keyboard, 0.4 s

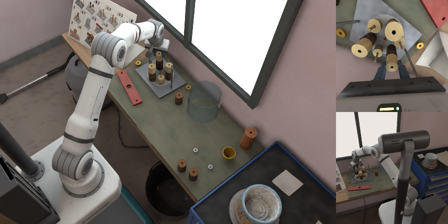R -38 1151 1091, 8 97 25, -95 0 30, 32. Base. Camera 1285, 0 84 55, 100 0 0

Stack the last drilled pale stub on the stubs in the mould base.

> f4 x5
